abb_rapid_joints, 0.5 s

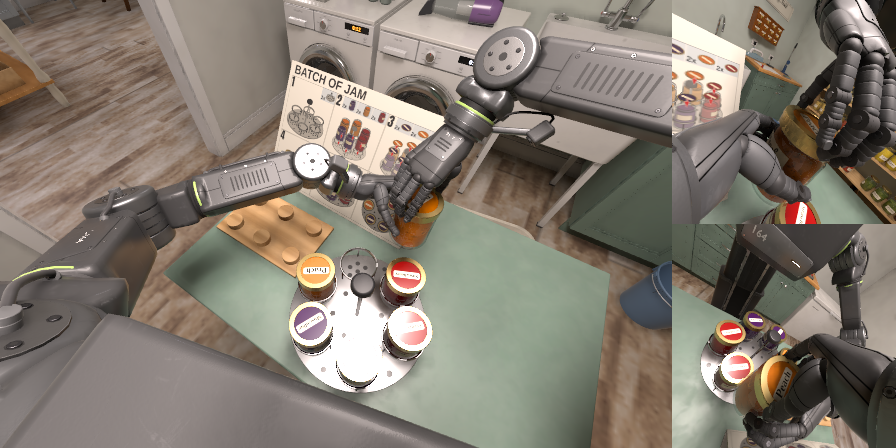R joints 103 24 -105 87 140 -80 -90, 440 -25 245, 0 0 -100, -81 58 0, 66, tips 8 2 105, 17 80 107, 5 81 105, -10 78 102, -23 79 90. L joints 49 41 -64 101 121 -38 12, 446 -16 190, -54 -77 -34, -82 58 0, 70, tips 13 4 104, 18 -78 105, 3 -79 105, -11 -79 102, -23 -71 93. Torso joints 790. Base. Camera 124 22 599, 54 17 -82, 30 -95 0
T_ROB_R: MoveAbsJ [103.2,23.9,-104.7,87.0,140.1,-79.6,-90.1], vmax, fine, tool0;
T_ROB_R: g_MoveTo 65.7;
T_ROB_R: Set_thumb [8.5,2.1,105.0];
T_ROB_R: Set_index [17.1,79.8,106.9];
T_ROB_R: Set_middle [4.7,81.0,105.2];
T_ROB_R: Set_ring [-10.3,78.2,102.4];
T_ROB_R: Set_little [-22.9,78.9,90.2];
T_ROB_L: MoveAbsJ [48.5,41.4,-64.1,101.4,120.9,-38.2,12.3], vmax, fine, tool0;
T_ROB_L: g_MoveTo 69.7;
T_ROB_L: Set_thumb [12.7,3.7,104.1];
T_ROB_L: Set_index [17.6,-78.2,105.2];
T_ROB_L: Set_middle [3.2,-79.0,105.2];
T_ROB_L: Set_ring [-10.7,-78.8,102.0];
T_ROB_L: Set_little [-22.6,-70.7,92.9];
Set_torso [789.7];
Set_base [0.0,0.0,0.0];

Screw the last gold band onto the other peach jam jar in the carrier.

T_ROB_R: MoveAbsJ [110.6,34.3,-111.9,104.8,133.7,-50.1,-53.1], vmax, fine, tool0;
T_ROB_R: g_MoveTo 51.1;
T_ROB_R: Set_thumb [13.1,45.7,96.5];
T_ROB_R: Set_index [15.4,58.8,108.4];
T_ROB_R: Set_middle [5.5,65.5,104.0];
T_ROB_R: Set_ring [-9.3,72.1,102.5];
T_ROB_R: Set_little [-22.9,79.9,90.4];
T_ROB_L: MoveAbsJ [48.4,41.4,-64.1,101.5,120.9,-38.1,12.2], vmax, fine, tool0;
T_ROB_L: g_MoveTo 50.5;
T_ROB_L: Set_thumb [14.1,-25.3,103.1];
T_ROB_L: Set_index [17.6,-62.4,104.7];
T_ROB_L: Set_middle [3.3,-69.8,104.8];
T_ROB_L: Set_ring [-10.6,-72.2,102.0];
T_ROB_L: Set_little [-23.1,-74.2,92.3];
Set_torso [790.5];
Set_base [0.0,0.1,0.0];
